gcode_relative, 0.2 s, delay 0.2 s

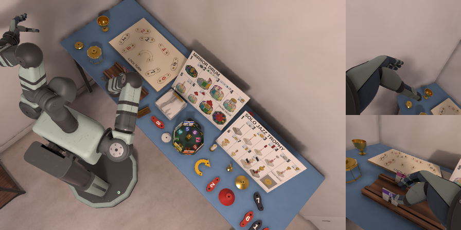R 483 72 106, 19 54 -82, 94 -33 0, 24, tips 13 21 105, 20 57 105, 5 58 105, -8 34 55. L 387 431 488, 83 -31 -46, -38 -92 -7, 81, tips 13 10 103, 18 -89 104, 3 -89 105, -11 -90 102. Base. Camera -100 -440 1586, 34 7 -94, 44 -89 9

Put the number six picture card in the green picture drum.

T1 G91 G1 X1.9 Y12.8 Z-12.5 A-0.3 B0.0 C-0.3 S13.9
T1 M100 (thumb) 0.0 2.0 0.0
T1 M100 (index) 0.0 -2.0 0.0
T1 M100 (middle) 0.0 -2.0 0.0
